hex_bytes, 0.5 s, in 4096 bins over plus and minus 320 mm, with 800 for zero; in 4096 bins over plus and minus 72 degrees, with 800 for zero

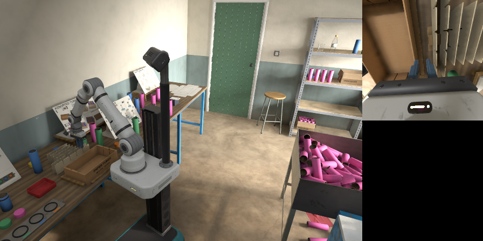R -727 910 1445, 0 100 0, -91 0 42, 19. Base. Camera 1057, 1 43 90, 100 -1 0

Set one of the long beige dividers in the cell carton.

7338FB87E80B7FD7F7D30800800800
